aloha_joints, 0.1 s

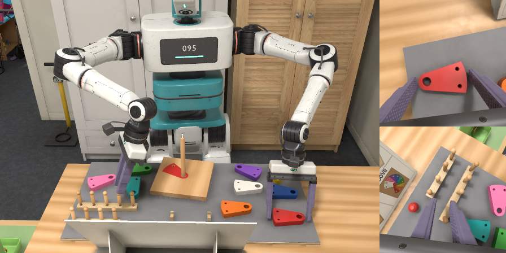R joints 101 30 -108 84 -95 91 -51, 544 -244 930, 9 -33 -94, -97 -26 0, 27. L joints 95 40 -119 81 -94 48 35, 612 260 830, 33 -6 -94, -17 -99 0, 108. Torso joints 361. Base. Camera 1426 -102 1681, -84 7 -53, 9 100 -1
[1.656, 0.700, -2.076, 1.410, -1.637, 0.845, 0.606, 0.84, 1.758, 0.517, -1.891, 1.471, -1.660, 1.586, -0.895, 0.21, 0.361, 0.000, 0.000, 0.000]

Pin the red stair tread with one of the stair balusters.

[1.650, 0.698, -2.077, 1.406, -1.640, 0.840, 0.607, 0.53, 1.741, 0.494, -1.887, 1.534, -1.659, 1.588, -0.805, 0.21, 0.361, 0.000, 0.000, 0.000]
